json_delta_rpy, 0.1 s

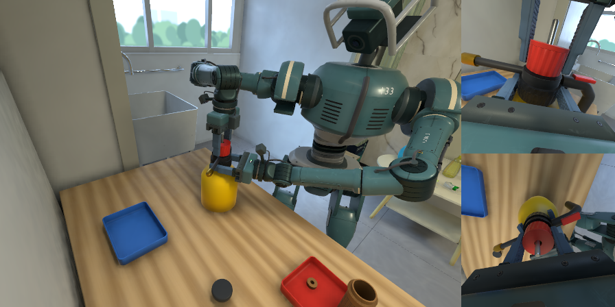R 298 -357 217, 0 -1 -100, -99 16 0, 51. L 299 -369 166, 6 -100 0, -100 -6 0, 67. Base. Camera 851 -161 534, -83 -25 -50, -33 94 7

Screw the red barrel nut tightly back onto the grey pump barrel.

{"right": {"position": {"x": 0.1, "y": 0.1, "z": 1.0}, "rotation": {"roll": -0.4, "pitch": 0.3, "yaw": 1.0}, "grip": 0.60}, "left": {"position": {"x": -0.3, "y": -0.3, "z": 0.0}, "grip": 0.77}}
